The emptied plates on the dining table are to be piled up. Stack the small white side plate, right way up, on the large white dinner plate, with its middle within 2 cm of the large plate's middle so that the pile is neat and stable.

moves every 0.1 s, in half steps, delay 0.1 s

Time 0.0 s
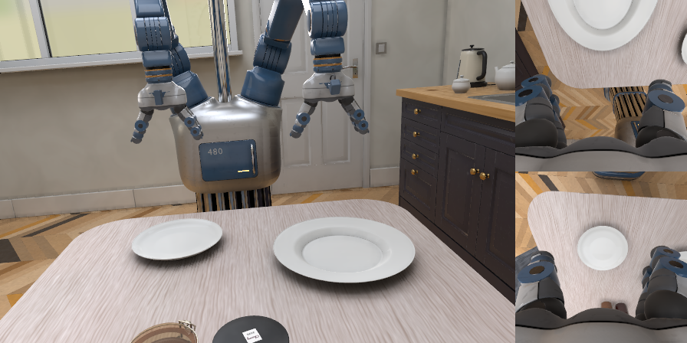C516 R440536472500600500600500505114t500428616i515570617m485570617e425434532 L531536458500600500400500495115t500572616i515429617m485429617e527447527

hold
Rt500505500i500494500m500494500 L498500500
R500502502498502500500t500511500i500488500m500488500 L494502499498502500500
R495506503493510495500t500511500i500489500m500489500 L483506493494504499500
R491512505485518492500t500510499i500490499m500490499 L470512487488508498500
R487518504478526486500t500510499i500490499m500490499 L452518482482512497500
R485524504472532482500t500511500i500489500m500489500 L439524476476514496500
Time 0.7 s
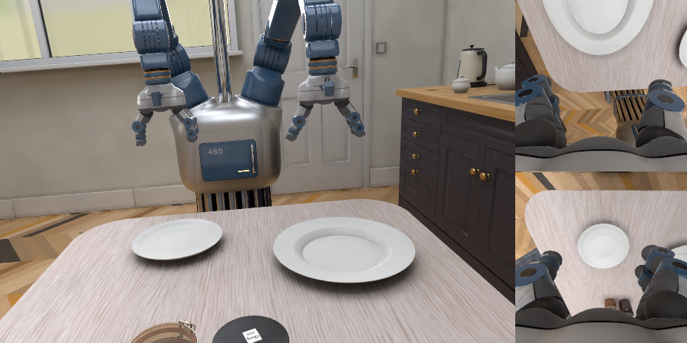C516 R439538473504600492600495495092t500441616i515556618m485556618e422432534 L526539455501600494400501500115t500572616i515429617m485429617e524446526

R483532505471536477500t500511500i500488500m500488500 L432532471473516494500
R483536507470538473500t500512500i500488500m500488500 L428536471473516494500
R481540505470538469500t500511500i500488500m500488500 L428540471473516494500
R481544505472536469500t500511500i500488500m500488500 L430544471473516492500
R481550505473534467500t500512500i500488500m500488500 L430550471473516490500
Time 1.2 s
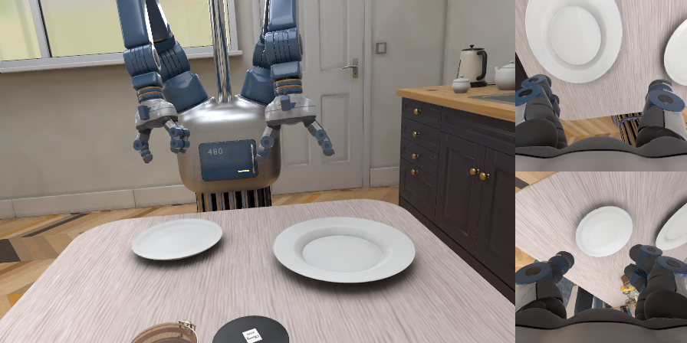C516 R434548474519590462588467466061t500457616i515540618m485540618e407435533 L507549447504595469401508514115t500572616i515429617m485429617e510448523

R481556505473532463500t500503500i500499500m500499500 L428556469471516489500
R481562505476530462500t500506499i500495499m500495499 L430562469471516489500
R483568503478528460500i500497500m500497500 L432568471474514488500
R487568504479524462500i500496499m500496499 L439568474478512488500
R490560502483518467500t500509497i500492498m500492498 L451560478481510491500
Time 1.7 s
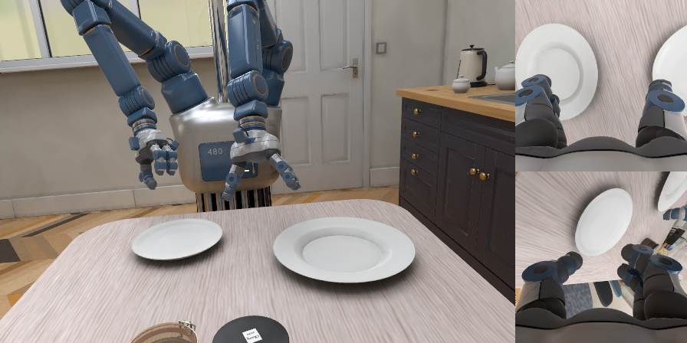C516 R429565476532570436559433455043t500467616i515532617m485532617e378462525 L488566439507584446406523524115t500572616i515429617m485429617e481464519

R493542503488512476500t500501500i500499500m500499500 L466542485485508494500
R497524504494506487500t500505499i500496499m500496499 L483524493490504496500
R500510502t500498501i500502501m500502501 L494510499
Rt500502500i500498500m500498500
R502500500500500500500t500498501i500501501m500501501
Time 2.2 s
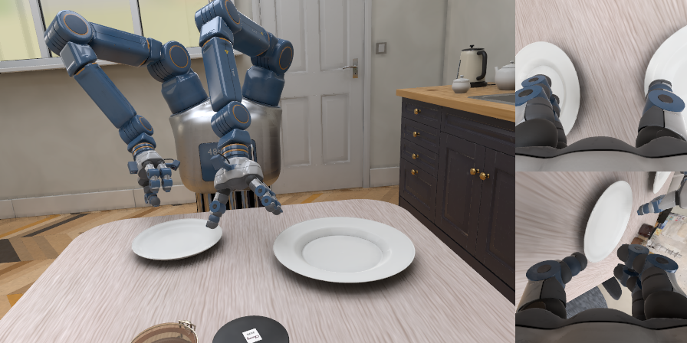C516 R428573476536560428544422456035t500471615i515529617m485529617e370474525 L482574436507578438408529526115t500572616i515429617m485429617e472473520

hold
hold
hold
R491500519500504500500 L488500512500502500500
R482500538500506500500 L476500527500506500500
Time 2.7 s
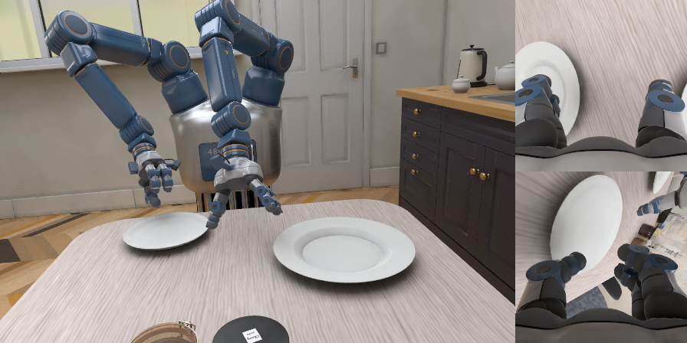C516 R428574476536560428544421456037t500470616i515529617m485529617e370474525 L481574437507578438408529526115t500572616i515429617m485429617e471473521

R474500551498508500500 L466498537500508500500
R474500553498508500500 L464498537500508500500
R483500534 L476500525500506500500
R494500513 L490500511
hold
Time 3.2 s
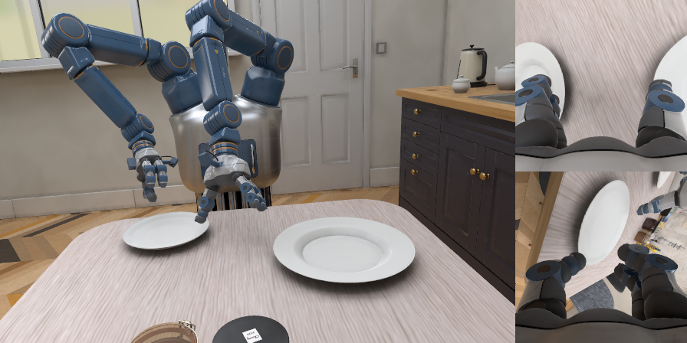C516 R422574487532559426541421454037t500469616i515529617m485529617e365475529 L474574444503578438410529532115t500572616i515429617m485429617e465471525

hold
hold
hold
R500504498 L495514505
R500510498 L490528511
R498512498 L490532511
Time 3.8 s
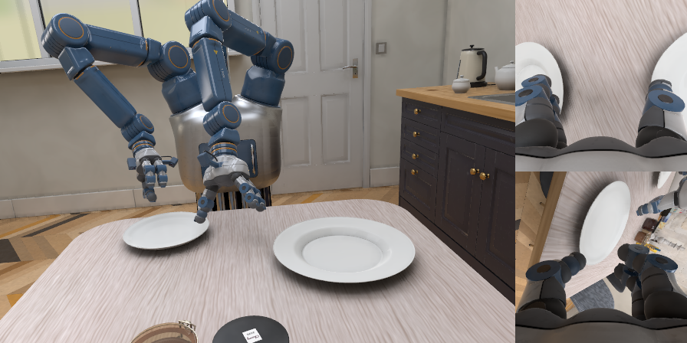C516 R422575487532559426541421454037t500469616i515529617m485529617e366476528 L473577445503578438410529532115t500572616i515429617m485429617e463473525

R498512498 L493526507
R500512500 L497522504
R500512498 L500520502
R500512498 L502518500e492520501
R500514498 L504518501
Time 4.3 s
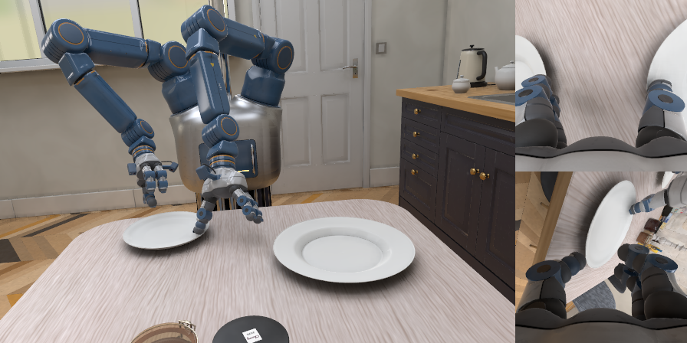C516 R422578487532559426541421454037t500469616i515529617m485529617e365480527 L472583446503578438410529532115t500572616i515429617m485429617e461479525

R500514498 L506516499
R500512498 L509512497500500498500
L508508499
hold
Lt500497501
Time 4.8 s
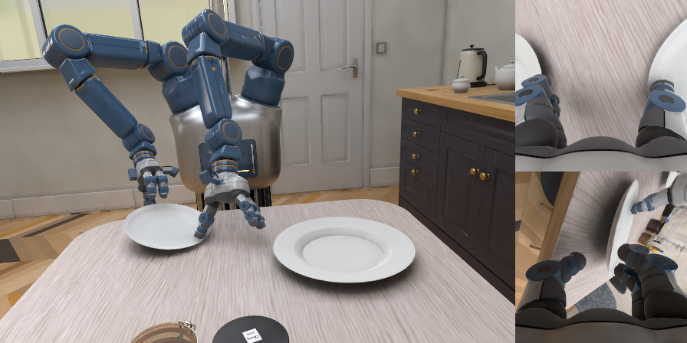C516 R422581486532559426541421455037t500469616i515529617m485529617e365482527 L473585446502578438409528532115t500574614i515429617m485429617e462480524

R500500500 Lt500497502
R501500496t500502500i500497500m500497500 Lt500496502
R506504485502500500500t500504500i500495500m500495500
R514508474t500504500i500495500m500495500 Lt500495502
R520510463502502498500t500504500i500495500m500495500 Lt500495503
R520510461502502498500t500504500i500495500m500495500
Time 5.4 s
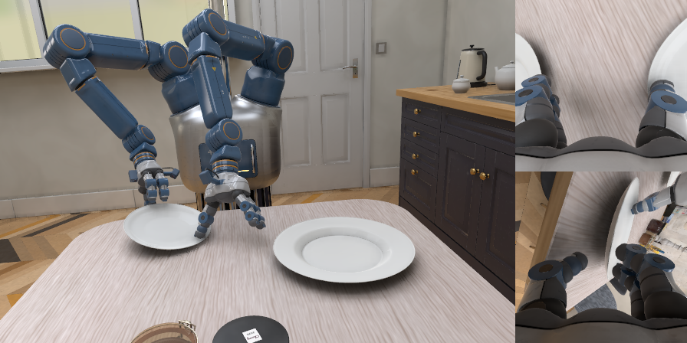C516 R424582482532560426541422454030t500473616i515525618m485525618e368483524 L473585446502578438409527532115t500574614i515429617m485429617e462480524

R517508466t500504500i500494500m500494500
R512506476502500500500t500504500i500494500m500494500 Lt500494503
R506504487t500505500i500494499m500494499e500504498
R503502494t500505500i500494499m500494499e500506500
Rt500505500i500494500m500494500e500502500 Lt500494503
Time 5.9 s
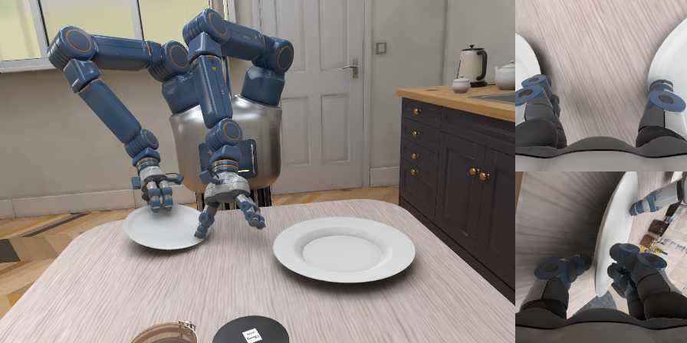C516 R427584475531561427540422452017t500479616i515518617m485518617e371485521 L473585446501578438409527532115t500573615i515429617m485429617e462480524

Rt500505500i500495501m500495501
Rt500505500i500494503m500494503
Rt500499500i500493501m500493501 Lt500494503
Ri500493499m500493499
Rt500503499i500496498m500496498
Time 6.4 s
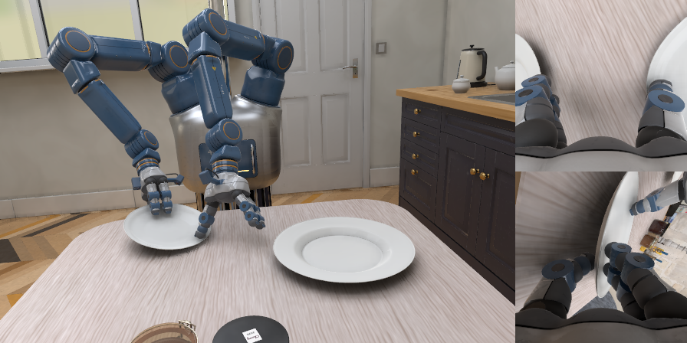C516 R427584475531561427540422452006t500482616i515511621m485511621e371485521 L472585446501579438409527532115t500572616i515429617m485429617e462480524

Rt500509497i500495497m500495497
Rt500514493i500491494m500491494
Rt500515490i500488492m500488492 L506498501
R500498500498500498500 L508484499
R500494500491500493500i500488493m500487493 L513462496
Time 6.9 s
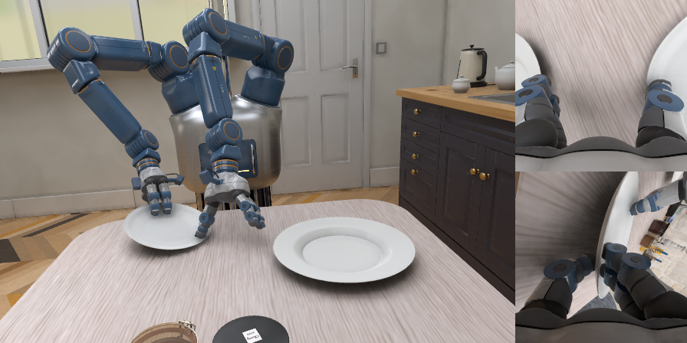C516 R428584475532561427540422452000t500486615i515507618m485507618e371485522 L473584446502579438409528532115t500570617i515429617m485429617e462478524

R500490502482500487500m500488493 L517442497t500500501
R500484502475500480500t500512492 L531428509t500503498
R500480502471498475500 L543422523t500504498
R500474502472498473500 L554418541
R500466502474498472500 L561418552
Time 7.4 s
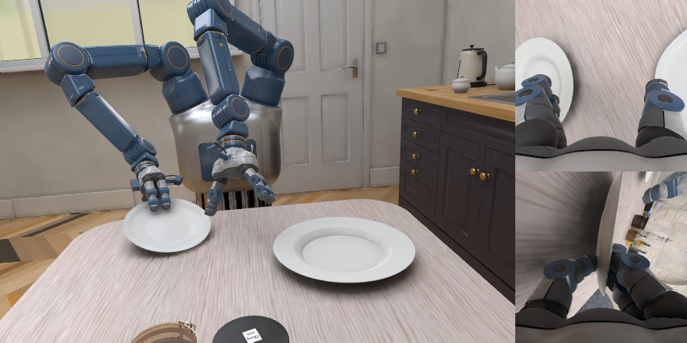C516 R427581475541539417526408469000t500486614i515507619m485507619e361497529 L481567449503578438410529532115t500570616i515429617m485429617e470459528

R500460502474498474500 L559426550e533422533
R500460502473496476500 L550438544
R500468500480496483500 L538452532t500501500
R500476500487498490500t500511493i500487492m500487492 L525466520
L515484510
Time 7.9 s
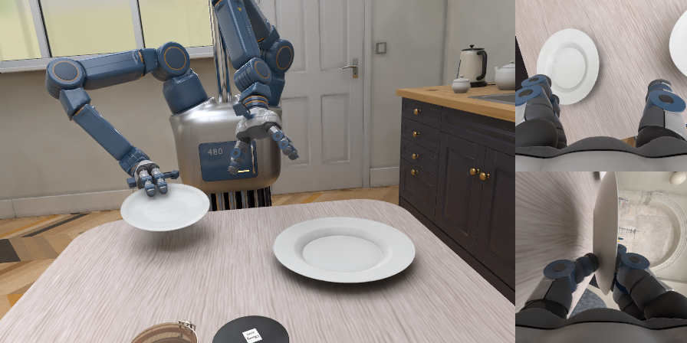C516 R427572475548513413507401489000t500487614i515508619m485508619e356503535 L495550460503578438410529532115t500572616i515429617m485429617e478443535

R500496502
hold
hold
R504494501496500497500 L508498501
R509488497 L520496501500498500500
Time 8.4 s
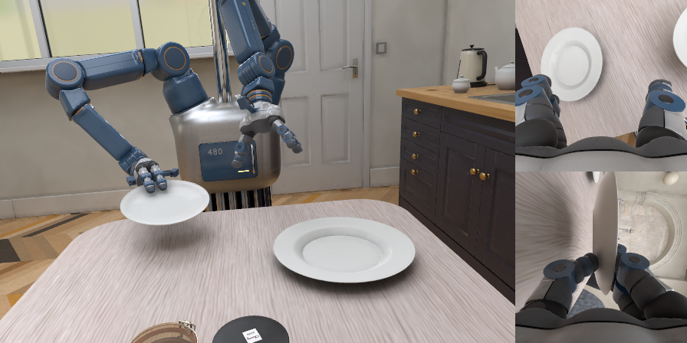C516 R427571475548511413505401490000t500487614i515508619m485508619e356503535 L496549461503578438410529532115t500572616i515429617m485429617e479442535

R522488491496498497500 L548496503500496500500
R537490483496496497500 L576494506500494500500
R559494475496494499500 L594492506500492500500e559490487
R576496467498490500500i500486491m500486491 L602492508500492500500e565490488
R589498461500490500500 L604492508500492500500e573492489
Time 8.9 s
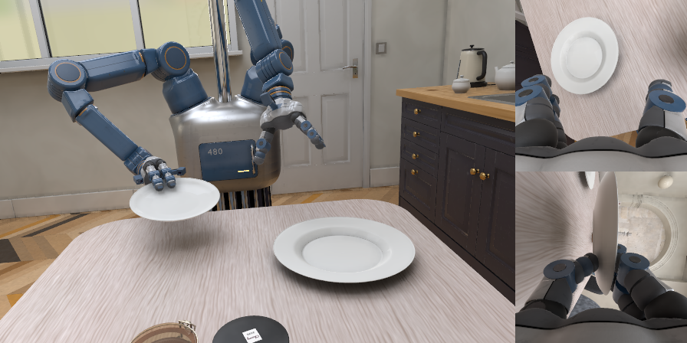C516 R438569470552509415505400493000t500487614i515508619m485508619e363506528 L514547462507578438408529527115t500572616i515429617m485429617e492439533

R596498458498490500500 L604492508500492500500e576492494
R600498457498488500500 L606492506500492500500e578494496
R598496456498488500500 L604492506500492500500e579496500
R598496456500488500500 L604490508500492500500e578498504
R600498457500488500500 L604490508500492500500
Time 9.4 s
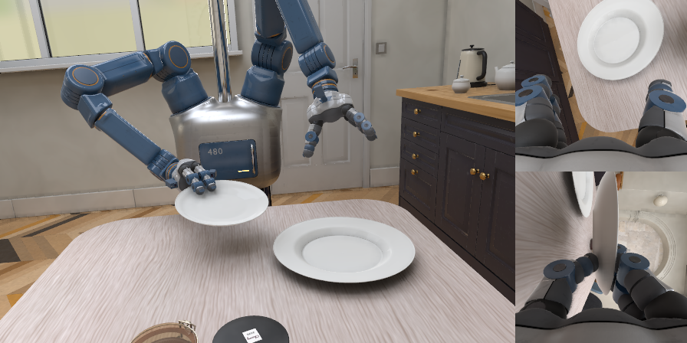C516 R464569458561509421506400493000t500487614i515508619m485508619e381510516 L543545464511579439407529521115t500572616i515429617m485429617e514438532

R600496455500488500500 L604490508498492500500
R598498456500488500500t500510494 L604492508500492500500
R598496454500490500500 L602492508500492500500e580508520
R598498454500490500500 L602490508500492500500e574512521
R596496456500488500500 L596492507500492500500
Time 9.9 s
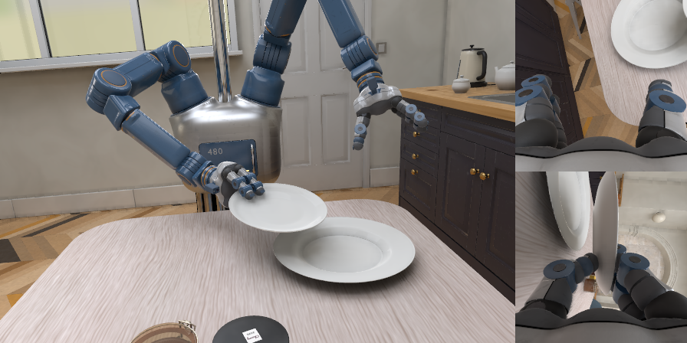C516 R492569445569510428507401493000t500487614i515508619m485508619e403514508 L572543465516578440405529513115t500572616i515429617m485429617e537440537

R591498459500488500500 L584492505500492500500
R578504464502492502500 L556494505
R563512469503494505500 L530496505
R542518478505496507500
R522522487509498509500 L500498500
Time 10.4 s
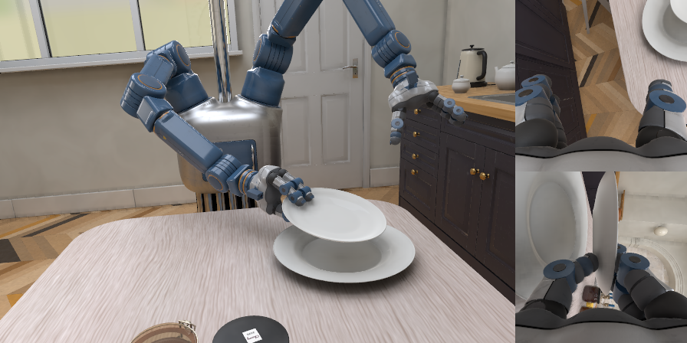C516 R514571435575514435511401491000t500487614i515507619m485508619e424518507 L588542467518579441405529509115t500572616i515429617m485429617e545442540

R509522495510498512500m499485491
R502520498512500516500
R498516500515500519500
R500512500515500519500
R500510502515500519500 L500498502
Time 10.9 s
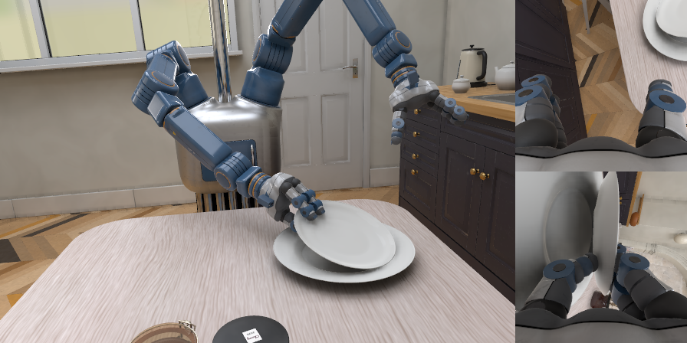C516 R516577434572533439525406479000t500486614i515507619m484507619e429513506 L588542466518579441405529509115t500572616i515429617m485429617e545442540

R500506502514500516500
R500502500509500509500
hold
hold
hold
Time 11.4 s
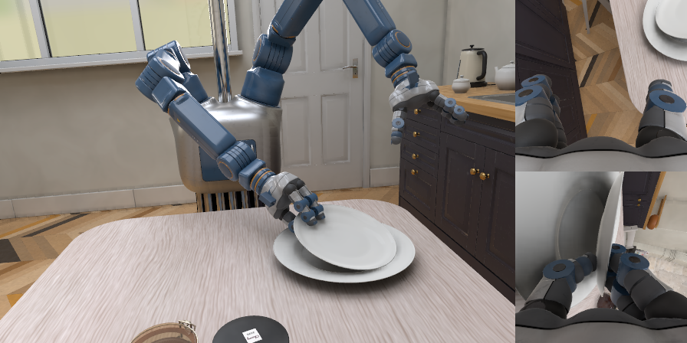C516 R516579434568545442534410471000t500486615i515507619m484506619e432508506 L588542466518579441405529509115t500572616i515429617m485429617e545442540

R500498500503500505500t500506497i501493496m500493496
R500498500507500507500t500501500i500499500m500499500
R502496500509500509500t500499500i500502497m500502498
R502496498508500511500t500499499i500503498m500502496
R503492496510500512500t500498499i500504497m500503497
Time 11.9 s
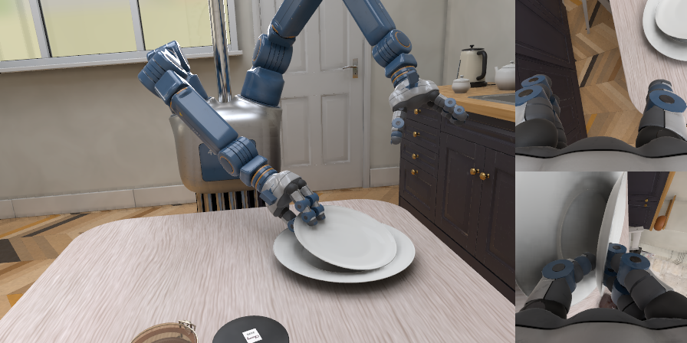C516 R516578434565552445540415466002t500483616i515508617m485507617e435503506 L588542466518579441405529509115t500572616i515429617m485429617e545442540

R502492498512500512500t500498499i500506500m500506500
R502496502512500516500t500492500i500514502m500514501
R495500503513500518500t500486499i500519502m500516501
R491502509514500516500t500485499i500515501
R486506512512500514500t500488499m500512501
